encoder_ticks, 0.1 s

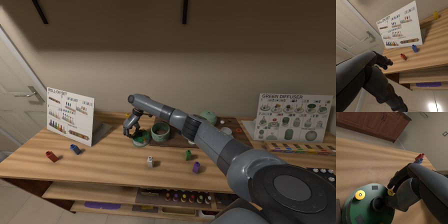R joints 64 23 -46 51 94 -80 -72, 650 -46 61, -1 0 -100, -19 98 0, 19, tips 17 29 123, 25 65 125, 6 64 124, -13 40 66. L joints -6 57 37 135 66 -99 20, 427 428 291, -1 1 -100, -100 0 1, 96, tips 17 13 122, 29 -106 123, 6 -107 125, -18 -107 121. Torso joints 704. Base. Head -25 38. Camera 128 -37 611, 71 -33 -62, -43 -90 0
2773,2311,1524,2631,3113,1141,1228,19,17,29,123,25,65,125,6,64,124,-13,40,66,1981,2696,2468,3582,2805,918,2272,96,17,13,122,29,-106,123,6,-107,125,-18,-107,121,704,0,0,2048,1761,2483

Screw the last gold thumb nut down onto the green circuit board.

2773,2312,1524,2633,3113,1142,1229,14,17,33,123,25,61,124,6,59,124,-13,40,66,1981,2695,2469,3582,2805,918,2272,96,17,13,122,29,-106,123,6,-107,125,-18,-107,121,704,0,0,2048,1763,2483
